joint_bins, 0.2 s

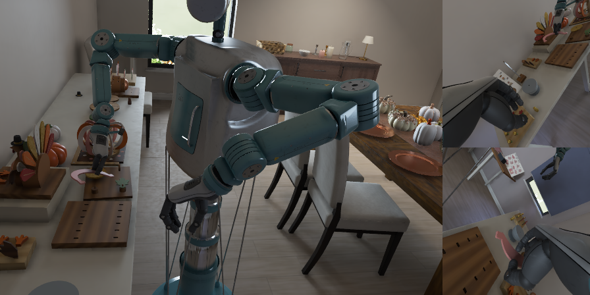R joints 92 41 -142 111 141 12 -87, 388 -135 228, 32 7 -95, 14 98 12, 11, tips 17 28 106, 18 64 108, 6 45 65. L joints 52 110 -67 116 120 -41 -42, 318 453 411, 0 0 -100, -82 57 0, 19, tips 15 -30 124, 24 -63 125, 6 -64 125. Torso joints 514. Base. Camera 601 1005 907, -49 -76 -43, -86 49 11

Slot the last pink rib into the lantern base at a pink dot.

114 141 161 126 99 100 122 19 128 128 128 128 128 128 128 128 128 128 128 129 128 128 127 129 42 128 128 128 128 128 128 128 128 128 128 128 128 128
